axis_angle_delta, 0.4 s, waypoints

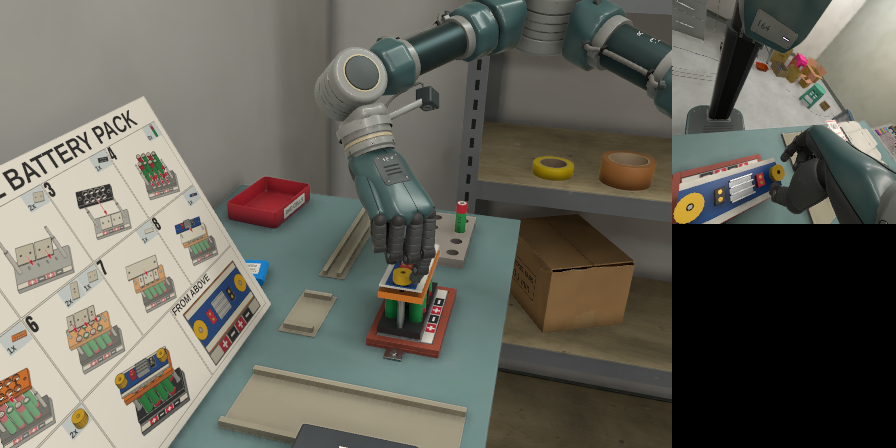R 450 -41 113, 0 -2 -100, -74 67 -1, 20, tips 15 22 124, 15 71 125, 6 43 74, -10 41 64, -22 39 58. Base. Camera 289 666 517, 30 -85 -44, -94 -33 0

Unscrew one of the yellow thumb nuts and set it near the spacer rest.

position: -0.1 0.1 0.0; rotation: 0.01 -0.01 -1.00 51.4; gripper: 2.0; thumb: 0.0 0.0 0.0; index: 0.0 0.0 -0.1; middle: 0.0 0.1 0.1; ring: 0.0 -0.1 0.2; little: 0.1 0.0 0.2
base: 0.0 0.0 0.0
